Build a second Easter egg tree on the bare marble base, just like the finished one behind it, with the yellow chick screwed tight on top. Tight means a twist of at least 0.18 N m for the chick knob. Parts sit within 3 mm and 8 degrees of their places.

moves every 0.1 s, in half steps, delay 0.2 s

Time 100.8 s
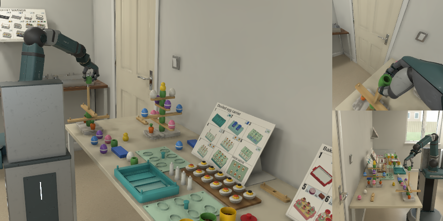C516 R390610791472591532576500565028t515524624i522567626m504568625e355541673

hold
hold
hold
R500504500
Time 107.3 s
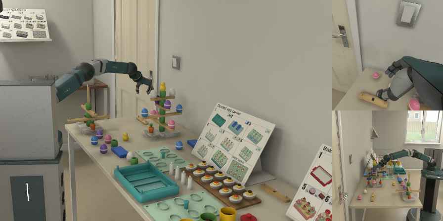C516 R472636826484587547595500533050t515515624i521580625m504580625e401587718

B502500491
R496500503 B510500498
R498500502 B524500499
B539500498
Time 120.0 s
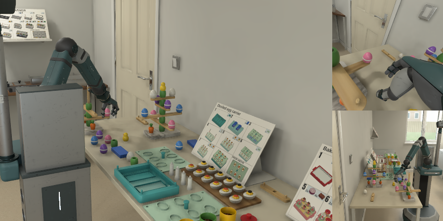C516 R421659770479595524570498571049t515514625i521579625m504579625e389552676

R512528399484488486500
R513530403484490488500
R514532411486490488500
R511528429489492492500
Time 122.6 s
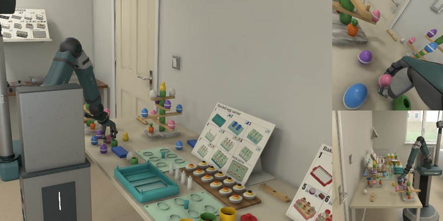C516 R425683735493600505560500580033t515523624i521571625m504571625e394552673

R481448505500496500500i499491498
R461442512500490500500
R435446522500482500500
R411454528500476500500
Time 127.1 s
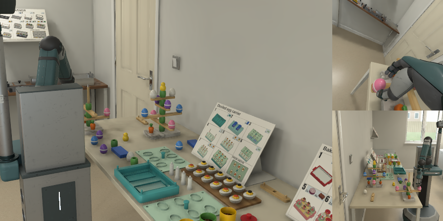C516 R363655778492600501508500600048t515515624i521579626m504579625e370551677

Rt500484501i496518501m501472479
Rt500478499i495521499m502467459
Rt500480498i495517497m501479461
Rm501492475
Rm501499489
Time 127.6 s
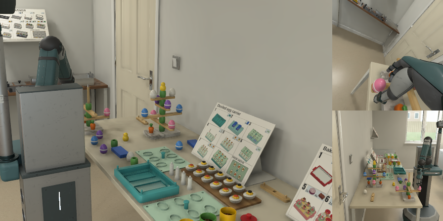C516 R363655778492600501508500600058t515500625i518597627m505551603e370551677

Rm500499494
Rt500499500m500500496
hold
R508496497500502500500t500517502i500490502
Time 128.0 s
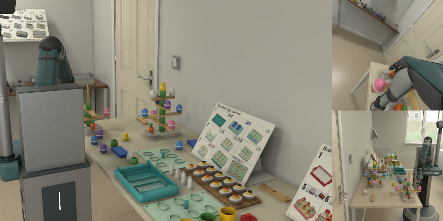C516 R363655778492600501508500600071t515488623i515605624m506544577e370551677

R520488487502504500500i500488502
R540478473504508499500i500488501
R564468459506512499500t500509499
R583468448508516499500t500510500i500499498
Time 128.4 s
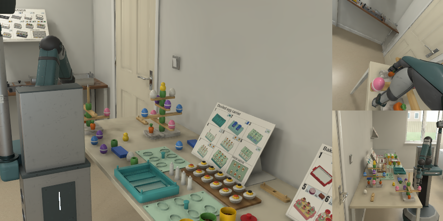C516 R365654777492600501510500600053t515500625i515594627m506544574e371550676

R594474441506518497500t500512500i500495499
R598482440504520497500t500505500i500491499
R603488445502520498500t500502500i500490500
R608494451499522496500t500502500i500496500
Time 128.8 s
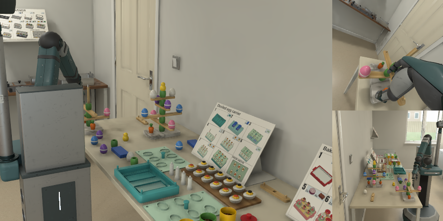C516 R381648767493600507520494598038t515513625i515589626m506543574e375545664

R610500454497522496500i500495500
R613504460497522496500t500498500i500499500
R616508463497522496500t500502499i500494499m500500499
R618512463497522496500t500501500i500498500m501500500
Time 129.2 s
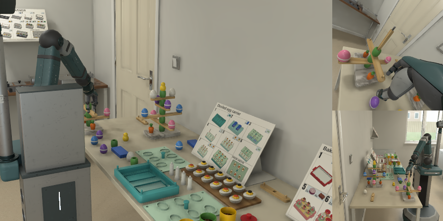C516 R402646756496600509535493593030t515516625i515579626m506543574e378543656

R617512461497522496500t500505500i500495500m500500499
R617514461497520496500t500501500i500501500m500500501
R615514461497520496500
R615514461497522496500
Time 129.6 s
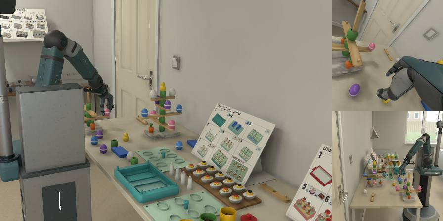C516 R425648749499600508550494586027t515517624i515575625m507543574e383543657

R615514461498522498500
R618516463498520498500
R618516465498520498500
R618516467498520500500
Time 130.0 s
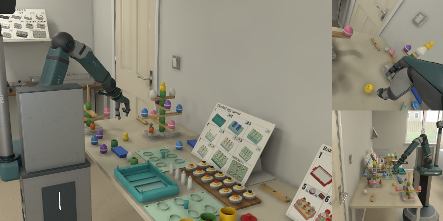C516 R448651742502600506563494578027t515518624i515576625m506543575e390545659

R619514469498520500500
R617514473498520500500
R617516473500520500500
R617516473500518502500
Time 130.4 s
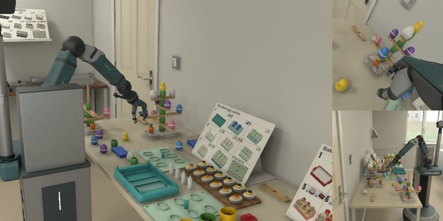C516 R472654735502600504573496568027t515518624i515576625m506543575e401550663

R617516473500518502500
R615516474500518502500
R613516474500518502500
R600514478500516502500
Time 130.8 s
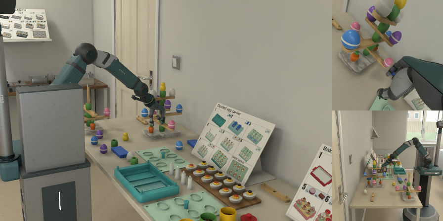C516 R496658731500600503582498557027t515518624i515576625m506543575e414558666

R574510484502512502500
R547506489502508500500
hold
hold
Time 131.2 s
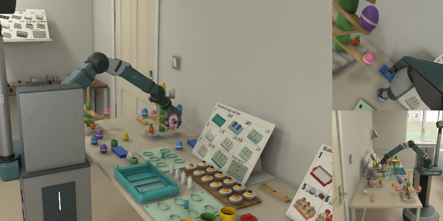C516 R516660727498600503588500547027t515518624i515576625m506543575e426568667

hold
hold
B497500499
B491500500
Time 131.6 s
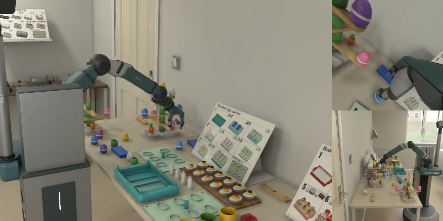C516 R518661726499600504589499546027t515518624i515576625m506543575e427569667

B483500500
B476500501
B470500502
B464500502
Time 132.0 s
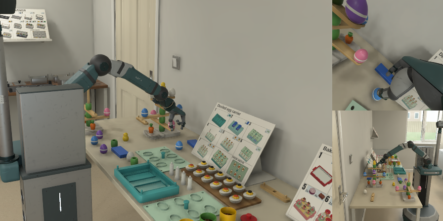C516 R521661722499600504589499546027t515518624i515576625m506543575e429569664

B457500502
B451500502
B446500502
B442500501
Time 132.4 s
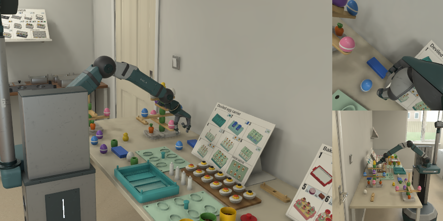C516 R527661709499600504589499546027t515518624i515576625m506543575e436569651

B438500501
B434500501
B431500501
B428500501
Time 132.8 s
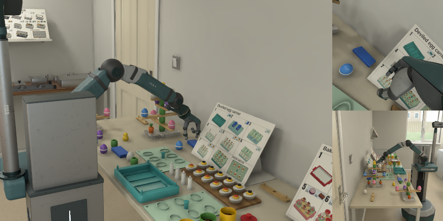C516 R539661688499600504589499546027t515518624i515576625m506543575e448569629

B427500502
B426500502
B426500501
B427500501
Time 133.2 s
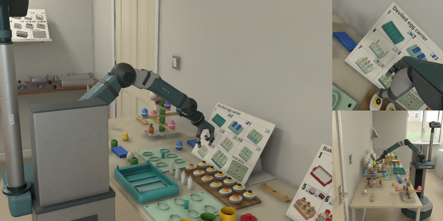C516 R553661662499600504588499547027t515518624i515576625m506543575e462569603

B428500501
B430500501
B433500501
B436500501
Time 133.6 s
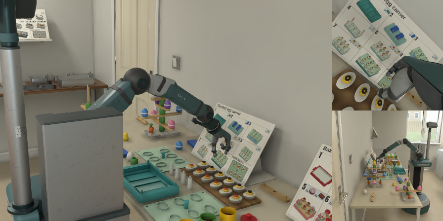C516 R568661635499600504588499547027t515518624i515576625m506543575e477569575

B440500501
B445500501
B450500501
B455500501
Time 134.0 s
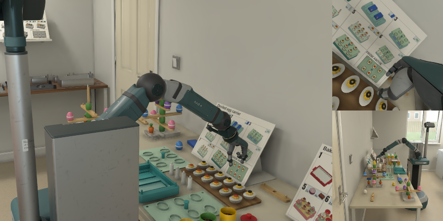C516 R581661611499600504588499547027t515518624i515576625m506543575e490569551

B461500501
B468500500
B474500500
B481500500
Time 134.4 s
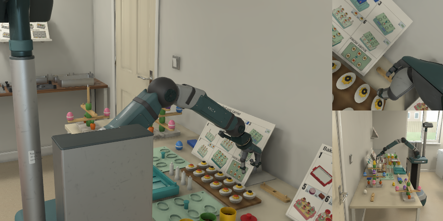C516 R590661594499600504588499547027t515518624i515576625m506543575e500569534

B488500500
hold
hold
hold
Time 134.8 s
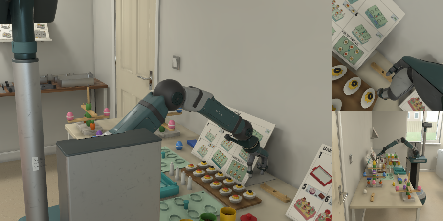C516 R594661587499600504588499547027t515518624i515576625m506543575e504569527

hold
hold
hold
hold
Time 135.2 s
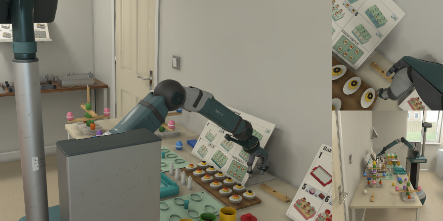C516 R594661587499600504588499547027t515518624i515576625m506543575e504569526

R513506506
R531514515
R555526526
R572532533
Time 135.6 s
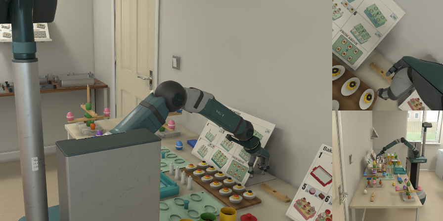C516 R596661587499600504588499547027t515518624i515576625m506543575e505570527

R579538536500500498500
R577540536
R559534529
R539526518500500498500
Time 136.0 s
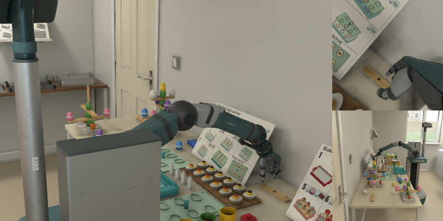C516 R611669594498600503588500547027t515518624i515576625m506543575e514587532

R520512509
hold
hold
hold
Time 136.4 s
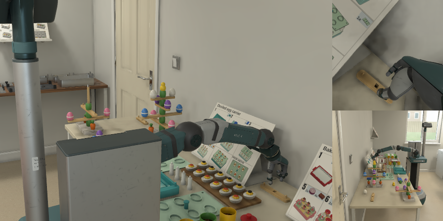C516 R618673598499600503588500547027t515518624i515576625m506543575e520605535

hold
R498518500
R498536500
R498544500
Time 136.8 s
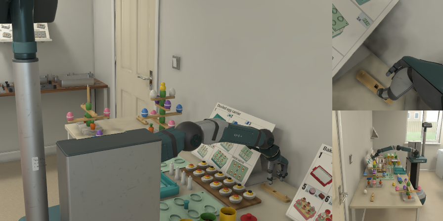C516 R619673598499600503588499547027t515518624i515576625m506543575e520605535

R500542500t500505500i500496500
R498538500
R500530500i500496500
R500518500t500504500i500496500
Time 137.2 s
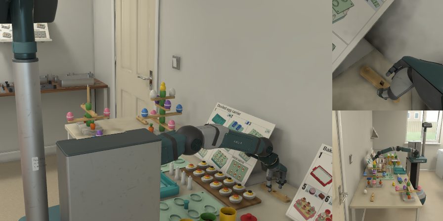C516 R618682598499600503588499548024t515520624i515575625m506543575e521609536

Rt500504500i500496500
Rt500504500i500496500
Rt500504500i500496500
Rt500504500i500496500
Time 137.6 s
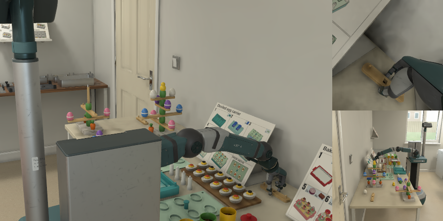C516 R618686598499600503588499548017t515525624i515570625m506543575e521611536

Rt500501500i500499500m500500499
Rt500504499i500496499m500500498
Rt500508498i501492498m500500497
Rt500509498m500500497
Rt500509498i501491498m500500497
Rt501509498m500500497
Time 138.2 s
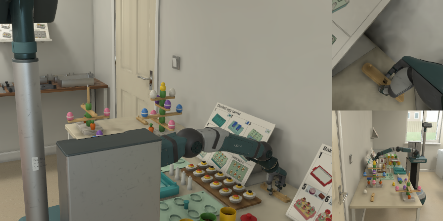C516 R618686598499600503588499548013t515527624i515568625m506544572e521611536

Rm500500497
Rm500500497
R498496500
R498480500m500500497
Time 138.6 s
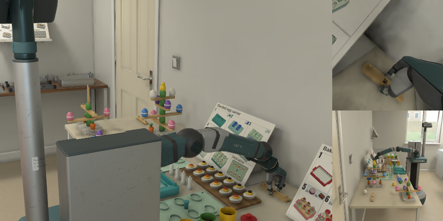C516 R618686598499600503588499548013t515527624i515567625m506544569e521611536

R496458499
R480438489m500500497
R456430477500498500500
R431426474
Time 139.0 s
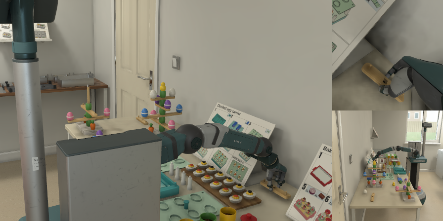C516 R617680597499600503588499548013t515527624i515567625m506544565e521607535

R414432481498496500500m500501499
R405440499498492502500
R404444517498490502500
R404448533498486502500
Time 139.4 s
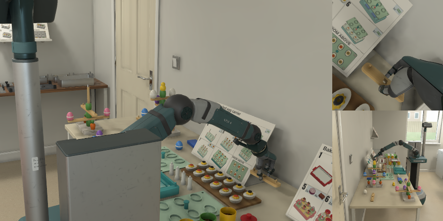C516 R602665593500600503587498550013t515527624i515567625m506544563e511582531

R406450543498486502500
R407452549498484502500
R407452551500484502500
R405450550500484500500
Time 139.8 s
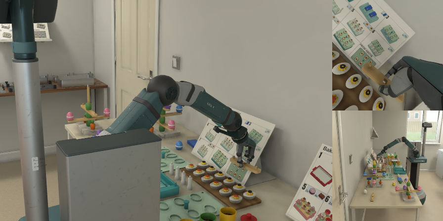C516 R582654600499600503582499558014t515527624i515567625m506545563e499566530

R404450548500482500500
R404450546498482502500
R404450544498484502500
R401450542500484502500
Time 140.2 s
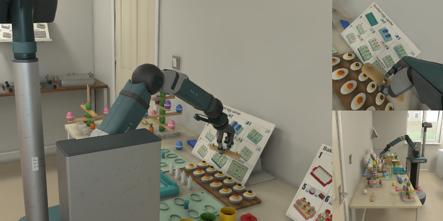C516 R562644609500600503574498568014t515527624i515567625m506545563e487558529

R401448542500482500500
R402450544500482500500
R402450546500482502500
R402450546498482502500
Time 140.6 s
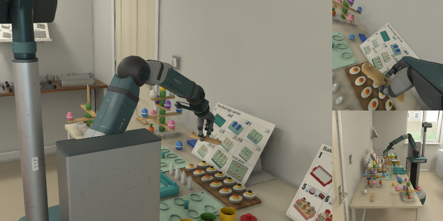C516 R542633618499600502564499577014t515527624i515567625m506545563e476552527

R404448546498480500500
R404450546500480500500
R402450544500482500500
R402450544500482502500
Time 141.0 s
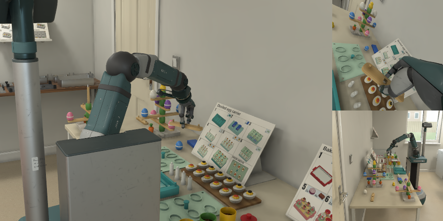C516 R522622627498600502553499585014t515527624i515567625m506545563e468548525

R402450544500480500500
R403450542500480500500
R409452539500482502500
R428462532500488502500
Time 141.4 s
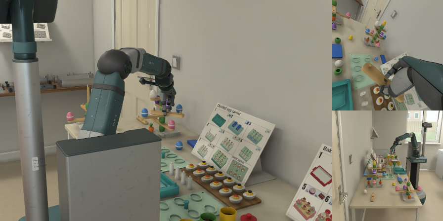C516 R502611635498600502540499592014t515527624i515567625m506545563e462547525

R449476522500490502500
R472488513
hold
hold
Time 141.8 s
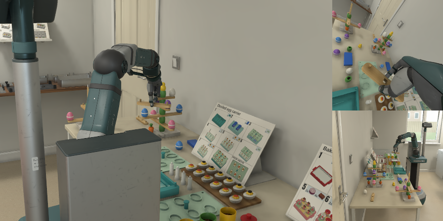C516 R489604641498600501532500595014t515527624i515567625m506545563e459547527

hold
hold
hold
R498500500
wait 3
B501500501
